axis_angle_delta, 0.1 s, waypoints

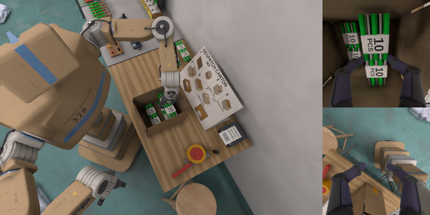R 309 -253 237, -9 0 -100, -100 0 9, 49, tips 0 -33 146, 0 32 147. L 409 214 146, 0 0 -100, 69 73 0, 47, tips 0 32 145, 0 -32 146. Base. Camera 473 -176 1133, -9 34 -94, 93 35 4

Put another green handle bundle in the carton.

right position: 0.0 -0.1 0.0; rotation: -0.96 0.25 0.10 0.1; gripper: 4.8; thumb: 0.0 0.1 0.0; index: 0.0 0.0 0.0
left position: 0.1 0.0 -6.6; rotation: -0.89 -0.35 -0.30 1.1; gripper: 3.4; thumb: 0.0 -3.6 -1.5; index: 0.0 4.9 -2.5
base: 0.0 0.0 -0.1
